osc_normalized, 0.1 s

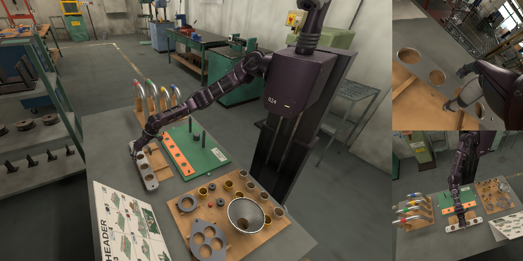R 543 -435 53, -1 1 -100, 98 -20 -1, 69, tips 12 -2 104, 19 79 106, 5 80 105, -8 34 56, -18 33 50. Base. Camera 785 266 741, -53 -60 -60, -76 65 1

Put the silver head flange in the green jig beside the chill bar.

[0.004, 0.000, 0.000, 0.000, 0.000, 0.000, -0.71, 0.000, 0.000, 0.000, 0.000, 0.000, 0.000, 0.000, 0.000, 0.000, 0.000, 0.000, 0.000, 0.000, 0.000, 0.000, 0.000, 0.000, 0.000]
